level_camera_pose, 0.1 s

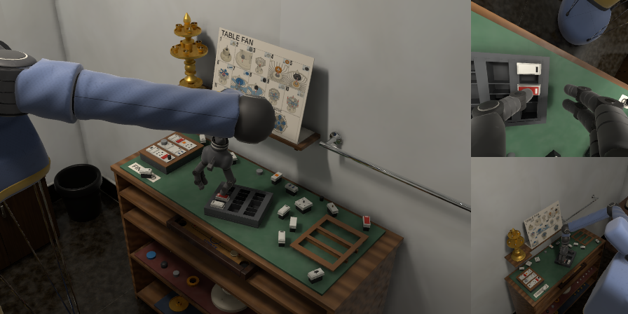R -94 1149 1505, -16 99 6, -91 -17 37, 57, tips 0 -43 179, 15 36 178, -15 36 178. Base. Camera 1238, -1 56 83, 100 1 0
R477787626484599506409483537057t500500500i500500500m500500500 B500500500

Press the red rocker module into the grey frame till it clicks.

R477787626484598506409482537059t500497500
